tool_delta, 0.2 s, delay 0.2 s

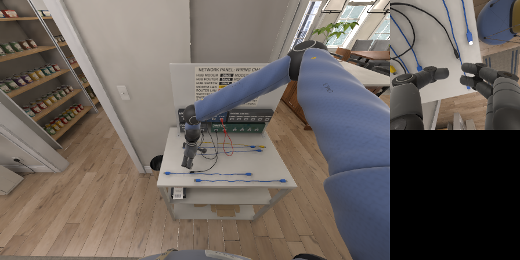R -28 691 467, -6 100 2, -37 0 -93, 22, tips 0 -23 159, 15 22 160, -15 21 160. Base. Head 0 42. Camera 813, 0 67 74, 100 0 0

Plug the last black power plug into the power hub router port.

R496507533498499465501t500500499i500500500m500500500 B500500500 E501500
